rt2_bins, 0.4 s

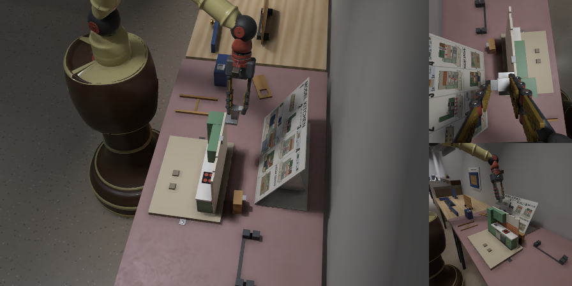R 542 -459 317, -7 -34 -94, -98 21 0, 36. Base. Camera 474 -1525 1511, -1 61 -79, 100 -2 -2

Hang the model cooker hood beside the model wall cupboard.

0 85 59 131 128 128 130 201 128 128 128
